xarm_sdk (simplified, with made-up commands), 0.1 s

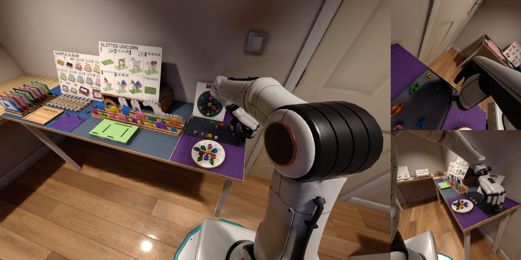R 573 71 59, -1 1 -100, 6 -100 -1, 25, tips 21 34 177, 22 99 178, 9 62 105, -14 57 94, -30 56 84. Camera 20 177 611, 68 17 -71, 25 -97 0
arm.set_servo_cartesian([572.9, 70.7, 58.9, -179.6, 0.7, 3.6])
arm.set_gripper_position(157)
arm.move_thumb(21.1, 33.8, 176.6)
arm.move_index(21.8, 99.0, 178.0)
arm.move_middle(9.2, 61.6, 105.2)
arm.move_ring(-14.1, 56.9, 93.7)
arm.move_little(-30.2, 55.6, 84.1)

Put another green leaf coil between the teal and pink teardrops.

arm.set_servo_cartesian([579.7, 63.6, 50.1, -179.7, -0.4, 4.8])
arm.set_gripper_position(159)
arm.move_thumb(21.3, 33.8, 176.6)
arm.move_index(21.6, 99.3, 177.9)
arm.move_middle(9.1, 62.0, 104.8)
arm.move_ring(-14.0, 56.9, 93.5)
arm.move_little(-30.6, 56.3, 83.5)
